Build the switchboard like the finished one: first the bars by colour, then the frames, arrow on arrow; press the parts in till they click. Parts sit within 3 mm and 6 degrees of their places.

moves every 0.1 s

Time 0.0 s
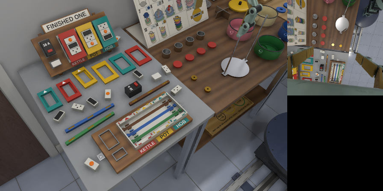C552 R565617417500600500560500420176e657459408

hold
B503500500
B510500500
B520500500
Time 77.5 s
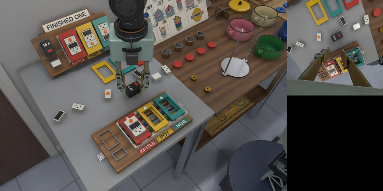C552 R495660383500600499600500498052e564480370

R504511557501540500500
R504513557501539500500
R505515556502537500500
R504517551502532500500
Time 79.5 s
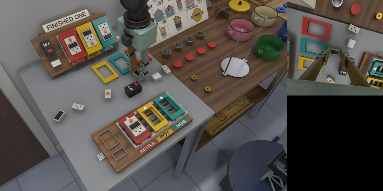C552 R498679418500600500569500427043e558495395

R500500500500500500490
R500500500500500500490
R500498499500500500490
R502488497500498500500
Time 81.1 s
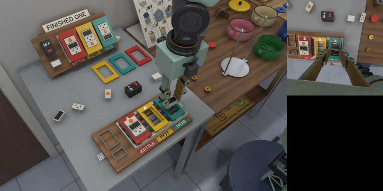C552 R529663370499600502582500557043e575469363

R510512486498491498500
R503509495
hold
hold
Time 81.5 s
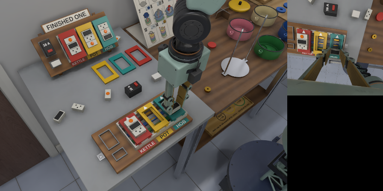C552 R531665367500600500580500560043e573471361

hold
R500502500
R499503501
R499503501
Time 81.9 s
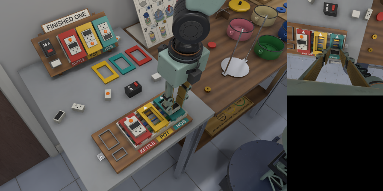C552 R530666367500600500580500560043e572471362

R500502500
R501501500500500501500
R501501501
R501501501
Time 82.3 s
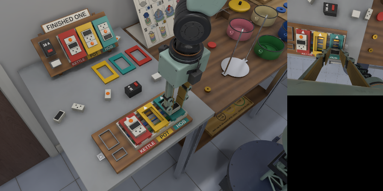C552 R531667368499600500580501560043e572471362

hold
R500502500
R500504499
hold
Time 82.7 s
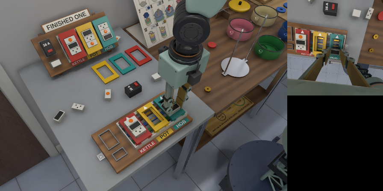C552 R531668367500600500580500560043e571472362

hold
hold
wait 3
R500505500
R500509500
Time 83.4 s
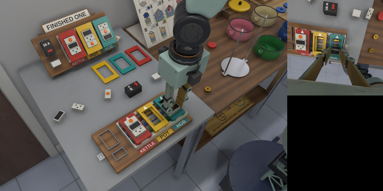C552 R531668367500600500580500560043e571472362

R500512500
R500515500
R500515500
R500514500
R500509500
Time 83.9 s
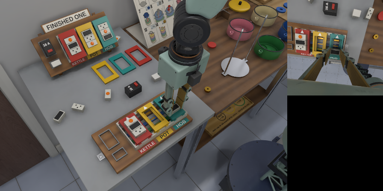C552 R531668367500600500580500560043e570473362

R500504500
R500503500
hold
hold
R500500500
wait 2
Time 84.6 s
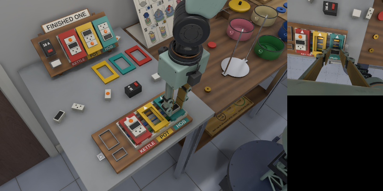C552 R531668367500600500580500560043e571472362

hold
R500500500500500500510
R500500500500500500509
hold
hold
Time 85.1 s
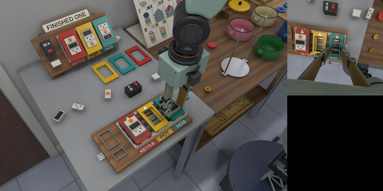C552 R531668367500600500580500560052e571472362

hold
hold
R500498500
R500491500
R497484501500503500500
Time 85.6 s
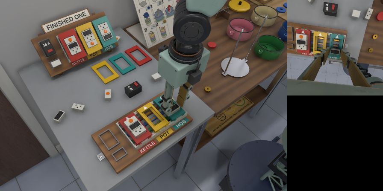C552 R531665367500600500580500560052e572471362

R489477504500509500500
R479479508500519500500
R468487512500530500500
R462497514500537500504
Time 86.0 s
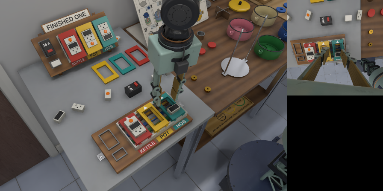C552 R521658371500600500595500531052e576468363

R459503515500540500500
R460503515500541500500
R461505515500541501500
R461506515500541501500
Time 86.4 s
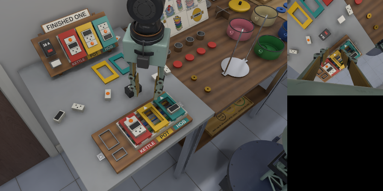C552 R505660378501600499596499472056e568475366

R461507514501540502500
R460508514501540502500
R461508514501540502500
R460509515501540502500
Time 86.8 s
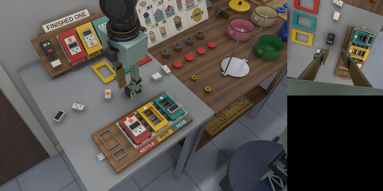C552 R488663384501600500564499423056e560484370

R459511515501540502500
R460513515501539501500
R462515515501535502500
R468516512501528502500
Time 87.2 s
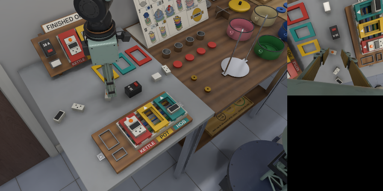C552 R472668390502600500516500401056e551496374

R480516507500516502500
R490514503500506502500
hold
hold
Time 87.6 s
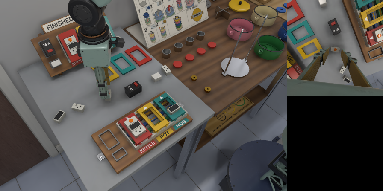C552 R468672391501600499506499400056e546502375

hold
hold
R500508500501499501500
R500515500
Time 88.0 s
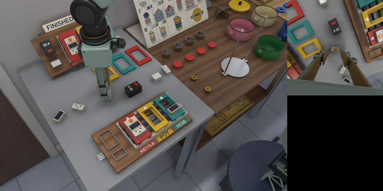C552 R468673392500600500506500400056e547502375

R500517499
R499512500
R500506500
R500503500500500500460
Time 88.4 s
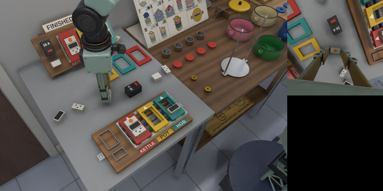C552 R468679391500600501507501400056e544505375

R500501500500500500460
R500500500500500501460
R500500500500500500460
R500500500500500500490
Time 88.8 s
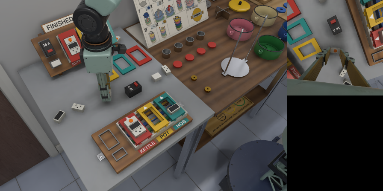C552 R468679391499600501507501400043e545505375

R500501500500500500490
R501499500500500500490
R503490499500501500500
R508479498500503500500
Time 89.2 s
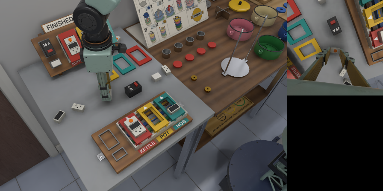C552 R469676391499600501506501400043e545504375

R523470493500511500500
R539469488500519500500
R551472484499525499500
R556477483499528498500
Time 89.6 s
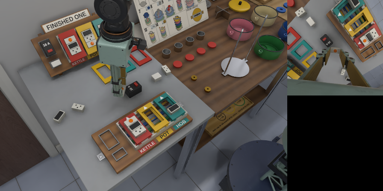C552 R485664386497600501477500403043e557488372

R557484483499529497500
R558487483499530497500
R559491483499530497500
R558494483498529497500
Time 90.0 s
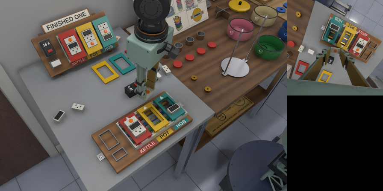C552 R510659378497600501438499422043e570474367

R553499484498525497500
R545503487499521497500
R530509491499513497500
R515511495
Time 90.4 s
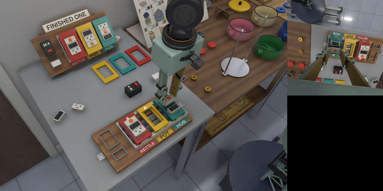C552 R526661373498600500420499440043e576469365

R505509499
hold
R500500500500501500500
R499500500
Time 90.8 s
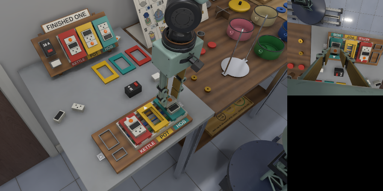C552 R526662373500600500420500440043e574470365

R500500500
R500500500
R500505500
R499508500
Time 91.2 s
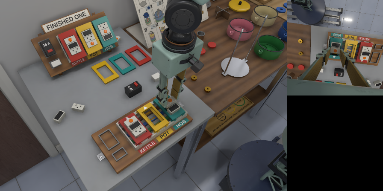C552 R526664373500600500420500440043e573470365

R499509500
R500507500
R501505500500499500500
hold
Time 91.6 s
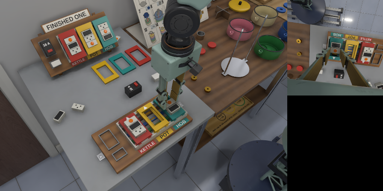C552 R526666373500600500420500439043e571473366

R501501500
R501501501
R501501501
hold
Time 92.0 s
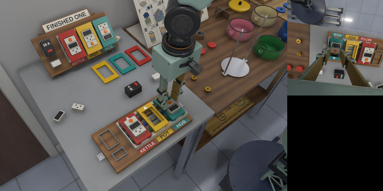C552 R527667373500600500420499440043e571473366

R500503500
R499504500
hold
hold
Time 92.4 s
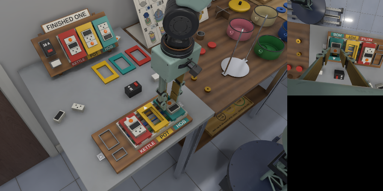C552 R526667373500600500420500439043e570474366

hold
R500501500
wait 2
R500505500
R500509500
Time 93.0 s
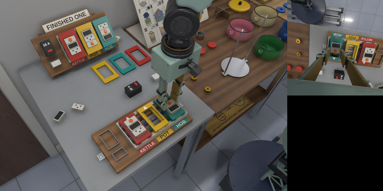C552 R526668373500600500420500439043e570474366

R500512500
R500515500
R500516500
R500514500
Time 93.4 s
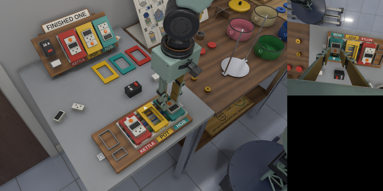C552 R526668373500600500420500439043e569474366

R500509500
R500504500
R500503500
R500502500
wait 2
R500500500
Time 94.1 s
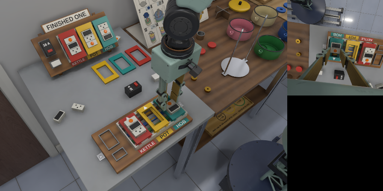C552 R526668373500600500420500439043e570474366

hold
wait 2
R500500500500500500510
R500500500500500500509
hold
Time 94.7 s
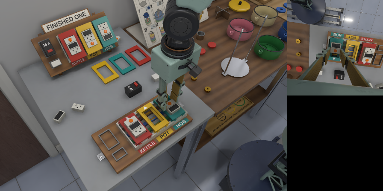C552 R526668373500600500420500439046e570474366

hold
R500498500
R500491500
R500483504500498500500
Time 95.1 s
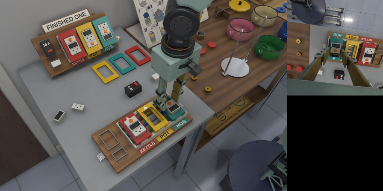C552 R526666373500600500420500439052e571473366

R500477513500492500500
R500479523500483500500
R500488533500474500500
R500498540500468499504
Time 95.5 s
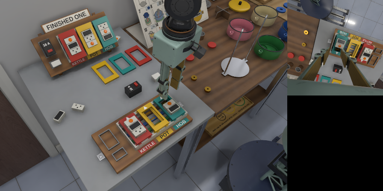C552 R526658382500600500436500423052e578468370

R500504543500466499500
R500506542501466500500
R501508542501466501500
R500510542501465501500
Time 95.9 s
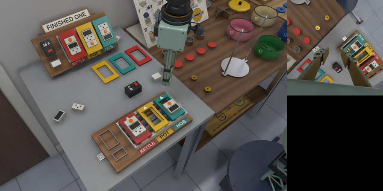C552 R527660399500600499481499402056e578471383

R500511543502465500500
R501512542502466500500
R500515542502468500500
R500519539502472500500
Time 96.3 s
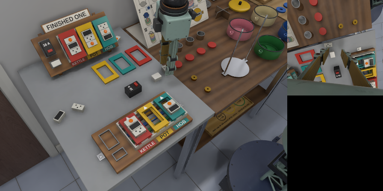C552 R527666417500600499530499405056e576477395

R500518527502482501500
R501516514502492501500
R500510505
R500504501501499500500
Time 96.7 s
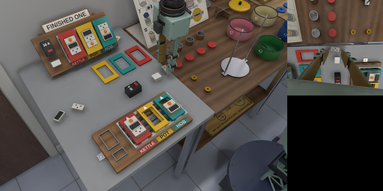C552 R527672425500600499546499411056e573482402

hold
hold
R500507500501501500500
R500514500
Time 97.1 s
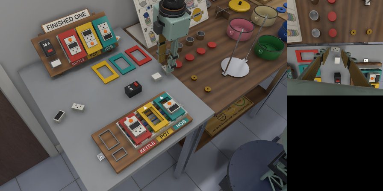C552 R527673425500600500546500411056e573482402

R500517500
R501512500
R500506500
R500503500500500500460
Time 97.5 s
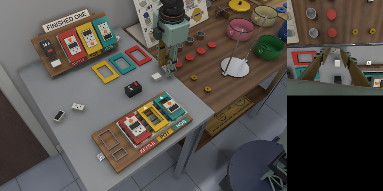C552 R527679425500600500546500411056e570486403

R500500500500500500460
R500500500501500500460
R500500500501500500460
R500500500500500500490
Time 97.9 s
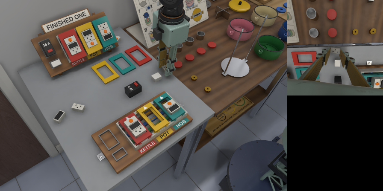C552 R527679425500600501546501411043e569486403

R500500500500500500490
R500499500500500500490
R500490498500501500500
R500480495500504500500
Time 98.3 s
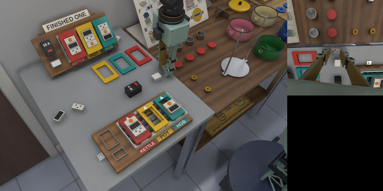C552 R527677425500600501545501411043e570485402

R499472482500514500500
R497471471500524500500
R497475464499530500500
R496480463499532500500
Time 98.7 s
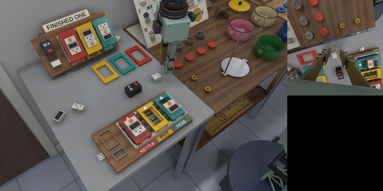C552 R526667417499600502522502403043e575476392

R496486463498533500500
R497488462498533499500
R497491463498533500500
R497492463498533500500
